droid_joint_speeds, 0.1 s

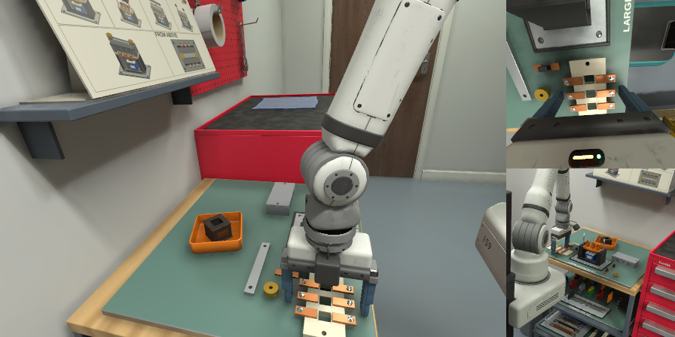R joints -20 30 128 0 22 -73, 441 137 828, 0 0 -100, -100 -5 0, 105. Torso joints 483. Base. Camera 429 458 1199, 31 -86 -40, -95 -31 -7

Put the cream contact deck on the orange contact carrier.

[0.00, 0.00, 0.00, 0.00, 0.00, 0.00, 0.27, 0.000, 0.000, 0.000, 0.00]
